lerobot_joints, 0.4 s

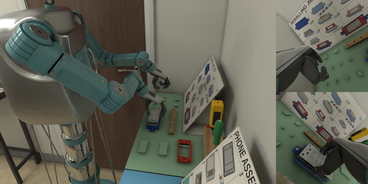R joints 45 -5 -85 72 5 -89 96, 420 62 49, 0 -2 -100, 96 -28 0, 50, tips 13 9 124, 21 74 125, 4 75 125. L joints 16 35 -26 101 19 -65 31, 480 271 87, 1 -1 -100, -100 0 -1, 8, tips 18 -31 106, 18 -64 108, 6 -43 74. Torso joints 458. Base. Camera 328 -820 624, 1 89 -45, 100 -4 -6
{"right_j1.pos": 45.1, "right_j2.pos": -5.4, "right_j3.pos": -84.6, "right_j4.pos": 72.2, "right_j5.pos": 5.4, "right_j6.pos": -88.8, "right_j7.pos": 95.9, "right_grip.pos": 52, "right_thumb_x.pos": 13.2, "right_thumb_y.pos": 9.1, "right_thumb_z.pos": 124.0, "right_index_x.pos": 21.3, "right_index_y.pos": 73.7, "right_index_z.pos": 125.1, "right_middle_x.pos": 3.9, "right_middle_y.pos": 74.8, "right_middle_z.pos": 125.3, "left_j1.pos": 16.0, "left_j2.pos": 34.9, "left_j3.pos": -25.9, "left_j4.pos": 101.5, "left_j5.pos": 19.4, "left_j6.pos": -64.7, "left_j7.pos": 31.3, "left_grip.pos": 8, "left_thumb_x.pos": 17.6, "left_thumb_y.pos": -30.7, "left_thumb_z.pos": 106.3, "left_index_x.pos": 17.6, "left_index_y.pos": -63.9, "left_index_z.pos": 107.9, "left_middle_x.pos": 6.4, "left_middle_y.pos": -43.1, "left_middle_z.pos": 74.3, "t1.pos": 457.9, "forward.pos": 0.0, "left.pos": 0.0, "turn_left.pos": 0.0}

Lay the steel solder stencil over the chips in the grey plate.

{"right_j1.pos": 44.8, "right_j2.pos": -5.7, "right_j3.pos": -84.5, "right_j4.pos": 71.5, "right_j5.pos": 5.2, "right_j6.pos": -88.7, "right_j7.pos": 96.2, "right_grip.pos": 37, "right_thumb_x.pos": 17.2, "right_thumb_y.pos": 39.1, "right_thumb_z.pos": 119.0, "right_index_x.pos": 20.6, "right_index_y.pos": 56.5, "right_index_z.pos": 121.0, "right_middle_x.pos": 4.2, "right_middle_y.pos": 66.2, "right_middle_z.pos": 122.8, "left_j1.pos": 16.0, "left_j2.pos": 34.9, "left_j3.pos": -25.9, "left_j4.pos": 101.4, "left_j5.pos": 19.4, "left_j6.pos": -64.7, "left_j7.pos": 31.2, "left_grip.pos": 8, "left_thumb_x.pos": 17.5, "left_thumb_y.pos": -29.8, "left_thumb_z.pos": 106.4, "left_index_x.pos": 17.3, "left_index_y.pos": -63.7, "left_index_z.pos": 107.8, "left_middle_x.pos": 6.4, "left_middle_y.pos": -43.2, "left_middle_z.pos": 74.5, "t1.pos": 457.9, "forward.pos": 0.0, "left.pos": 0.0, "turn_left.pos": 0.0}
